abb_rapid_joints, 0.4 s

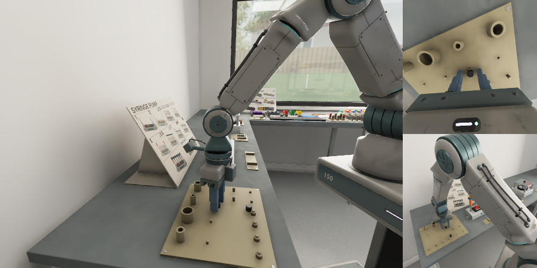R joints -8 40 -13 106 15 36 21, 559 -19 22, -1 0 -100, -58 -81 0, 34. Torso joints 490. Camera 679 421 338, -17 -95 -26, -98 18 -1
MoveAbsJ [-8.1,39.9,-13.5,105.9,15.0,36.3,21.2], vmax, fine, tool0;
g_MoveTo 34.0;
Set_torso [490.2];

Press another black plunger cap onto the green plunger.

MoveAbsJ [-8.0,39.9,-13.4,106.2,15.0,36.1,21.2], vmax, fine, tool0;
g_MoveTo 0.0;
